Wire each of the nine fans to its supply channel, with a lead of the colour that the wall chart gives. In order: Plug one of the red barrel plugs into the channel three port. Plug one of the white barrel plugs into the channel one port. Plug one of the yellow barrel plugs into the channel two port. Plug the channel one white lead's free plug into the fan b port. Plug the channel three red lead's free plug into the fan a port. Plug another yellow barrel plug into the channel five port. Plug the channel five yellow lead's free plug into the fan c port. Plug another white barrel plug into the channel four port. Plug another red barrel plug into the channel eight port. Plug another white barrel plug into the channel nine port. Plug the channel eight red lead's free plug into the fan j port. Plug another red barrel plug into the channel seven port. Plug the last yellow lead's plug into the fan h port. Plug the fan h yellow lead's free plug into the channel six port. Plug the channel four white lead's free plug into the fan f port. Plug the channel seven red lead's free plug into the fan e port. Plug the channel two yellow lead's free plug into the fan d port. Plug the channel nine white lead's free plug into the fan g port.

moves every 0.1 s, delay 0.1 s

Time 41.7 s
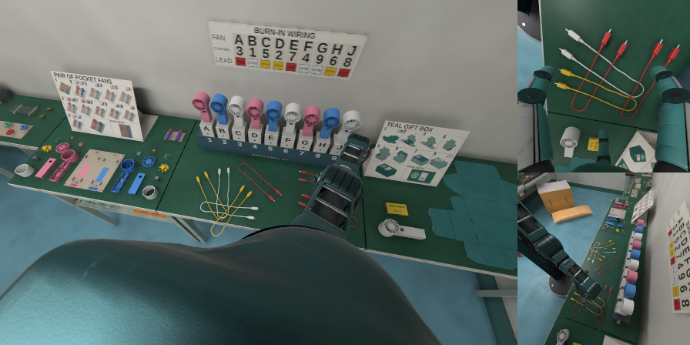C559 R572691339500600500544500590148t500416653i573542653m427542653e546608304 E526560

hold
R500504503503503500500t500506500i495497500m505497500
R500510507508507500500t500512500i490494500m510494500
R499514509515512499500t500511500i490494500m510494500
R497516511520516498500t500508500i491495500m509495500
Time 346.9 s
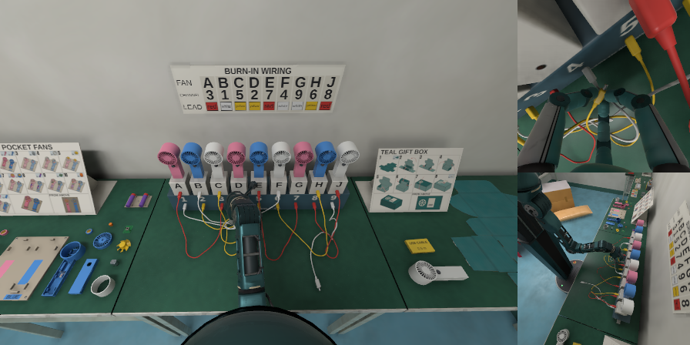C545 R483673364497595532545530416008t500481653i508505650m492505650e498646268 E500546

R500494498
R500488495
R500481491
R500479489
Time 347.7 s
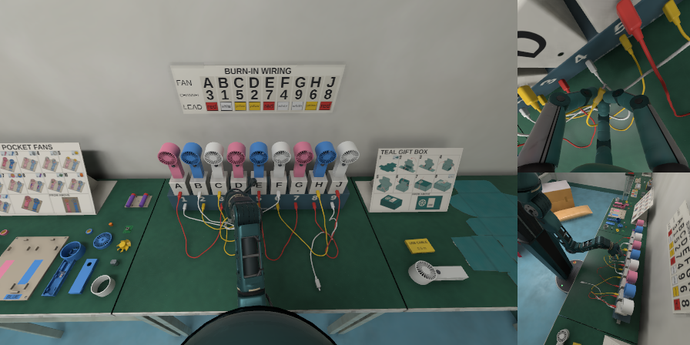C545 R483665360497594533545530416007t500481653i507504650m493504650e498646268 E500546

R501498489498500500500
R502496477497499500500
R505496465496499500500
R507497459495499499500
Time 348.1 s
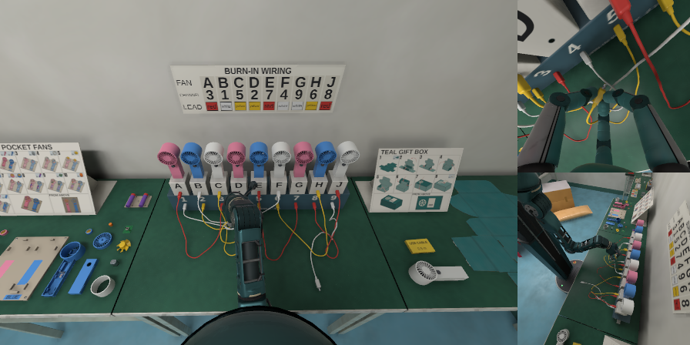C545 R483664353497595530546528416007t500481653i507504650m493504650e499647265 E500546

R509500455494499499500
R511504455493498499500
R514509456492498499500
R515513458492499498500
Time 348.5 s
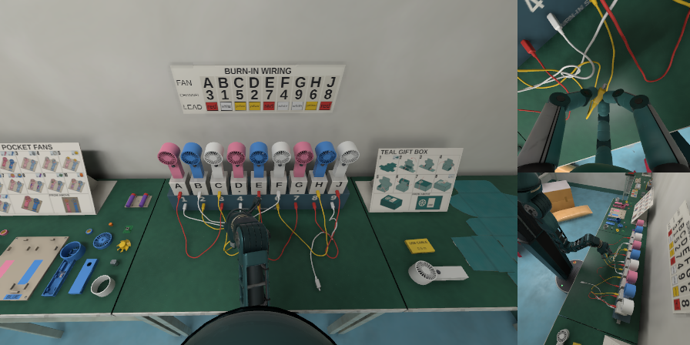C545 R488665334498598522548520415007t500481653i507504650m493504650e500649254 E500546

R516519461492499498500
R516525465491498499500
R514530472492498499500
R511533479494499499500
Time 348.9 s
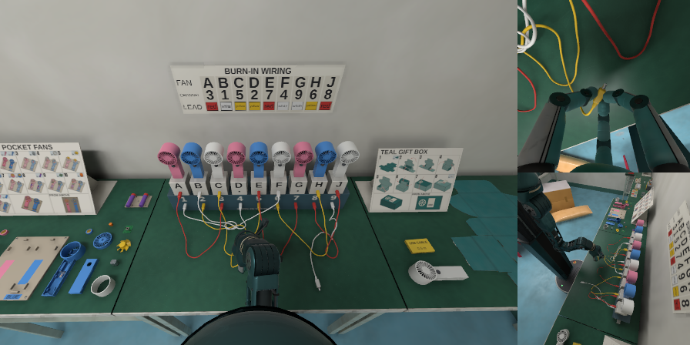C545 R494674318499599510550509414007t500481653i507504650m493504650e501650241 E500546

R506528488
R503521495499500499500
R501511499
hold
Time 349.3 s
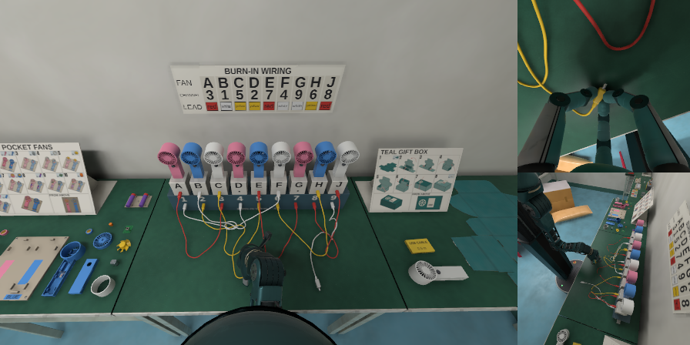C545 R497684313500600506551505414007t500481653i506504650m493504650e500649233 E500546

hold
Rt500510496i493496496m507496496
Rt500499500i499500500m501500500
Ri501501500m499500500
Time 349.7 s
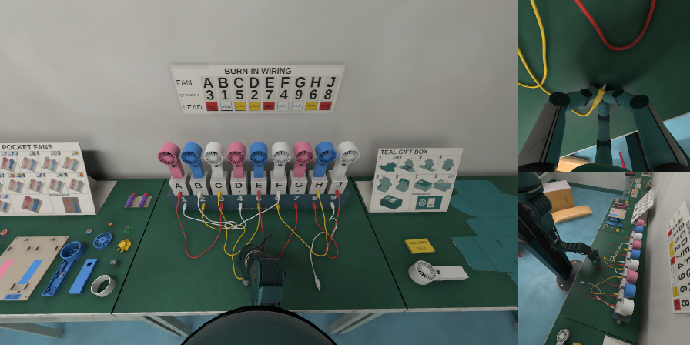C545 R497684313500600506551505414007t500480654i506504650m493504650e500649232 E500546

Rt500499500i502501500m499501500
Rt500498500i502501500m498501500
Rt500497500i503502500m498501500
Rt500494499i510506501m491505500
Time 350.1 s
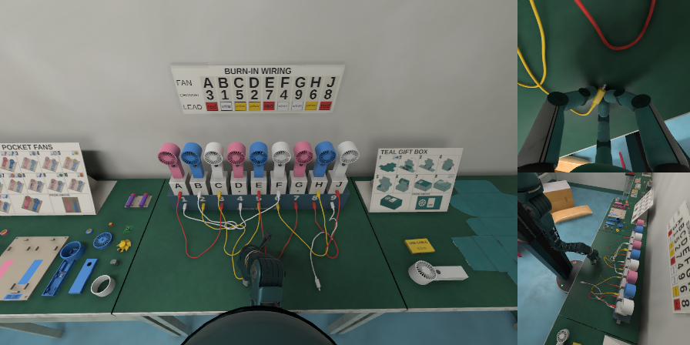C545 R497684313500600506551505414012t500478653i508505650m491505650e500649232 E500546

R500501500i513507502m489506501
Ri508505502m492505502
hold
Rt500501500
